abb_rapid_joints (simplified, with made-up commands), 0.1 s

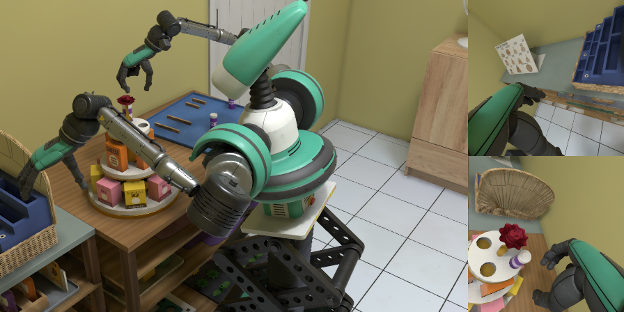R joints 120 38 -75 102 89 -80 29, 521 -34 1089, 3 -2 -100, 79 61 1, 42, tips 15 19 124, 24 75 125, 7 75 125, -10 40 66, -22 39 59. L joints 73 123 -31 120 95 -82 44, 359 491 1088, -1 0 -100, -81 -59 1, 96, tips 15 12 123, 21 -106 124, 4 -106 125, -13 -107 122, -28 -104 102. Torso joints 164. Base. Camera -412 1175 1753, 38 -77 -52, -89 -45 2
T_ROB_R: MoveAbsJ [120.4,38.1,-75.0,102.1,88.9,-79.6,29.4], v10, fine, tool0;
T_ROB_R: g_MoveTo 41.7;
T_ROB_R: Set_thumb [15.0,18.5,124.2];
T_ROB_R: Set_index [23.8,75.1,125.1];
T_ROB_R: Set_middle [6.8,75.3,125.2];
T_ROB_R: Set_ring [-9.7,40.5,65.7];
T_ROB_R: Set_little [-21.6,39.0,59.2];
T_ROB_L: MoveAbsJ [73.1,122.9,-31.4,120.4,95.3,-82.3,44.3], v10, fine, tool0;
T_ROB_L: g_MoveTo 96.0;
T_ROB_L: Set_thumb [15.1,12.0,123.1];
T_ROB_L: Set_index [21.1,-105.7,124.2];
T_ROB_L: Set_middle [4.0,-106.2,125.3];
T_ROB_L: Set_ring [-12.5,-106.9,121.5];
T_ROB_L: Set_little [-28.1,-104.4,102.2];
Set_torso [164.3];
Set_base [0.0,0.0,0.0];

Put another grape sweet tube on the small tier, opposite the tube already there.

T_ROB_R: MoveAbsJ [118.9,47.0,-75.0,109.2,86.2,-80.4,27.4], v400, fine, tool0;
T_ROB_R: g_MoveTo 41.9;
T_ROB_R: Set_thumb [15.1,18.2,124.2];
T_ROB_R: Set_index [23.6,75.8,124.9];
T_ROB_R: Set_ring [-9.7,40.2,65.9];
T_ROB_R: Set_little [-21.3,39.4,58.4];
